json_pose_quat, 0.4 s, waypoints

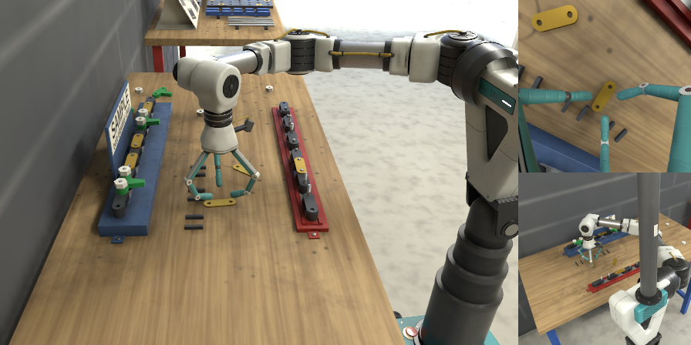R 624 -122 9, -1 0 -100, 0 100 0, 47, tips 0 -29 168, 26 15 168, -26 15 168. Base. Camera 713 795 666, -16 -83 -53, -98 17 3
{"arm": {"position": [0.624, -0.122, 0.009], "rotation": [0.005, -0.002, -1.000, -0.002], "gripper": 0.047, "thumb": [0.000, -0.029, 0.168], "index": [0.026, 0.015, 0.168], "middle": [-0.026, 0.015, 0.168]}, "base": [0.000, 0.000, 0.000]}

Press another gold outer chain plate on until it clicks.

{"arm": {"position": [0.626, -0.123, 0.005], "rotation": [0.001, -0.005, -1.000, -0.002], "thumb": [0.000, -0.030, 0.168]}}
